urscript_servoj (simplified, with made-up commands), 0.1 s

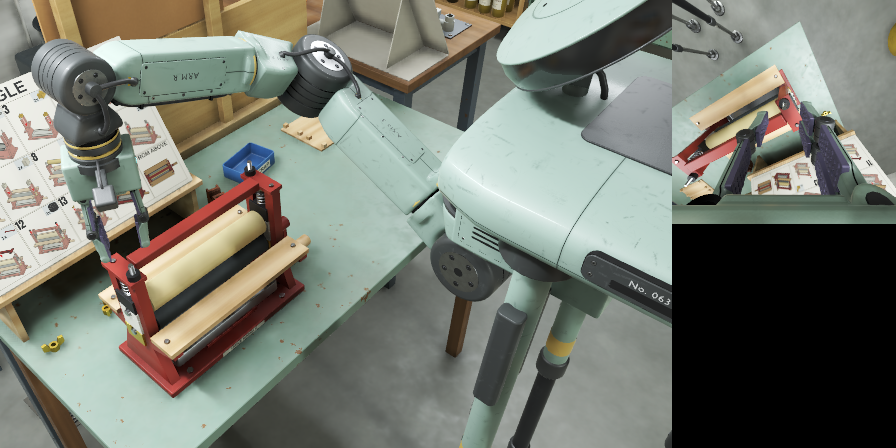R joints 2 120 -75 81 -62 108 -63, 581 359 322, 0 0 -100, 50 87 0, 40. Torso joints 618. Base. Camera -56 650 928, 48 -56 -67, -76 -65 0
servoj([0.0403, 2.0876, -1.3014, 1.4155, -1.0734, 1.8768, -1.0972])
rq_move(170)
set_torso([0.618])
set_base([0.000, 0.000, 0.0000])

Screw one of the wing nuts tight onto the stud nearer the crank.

servoj([0.0419, 2.0852, -1.3025, 1.4146, -1.0747, 1.8762, -1.1005])
set_base([0.004, -0.001, 0.0000])
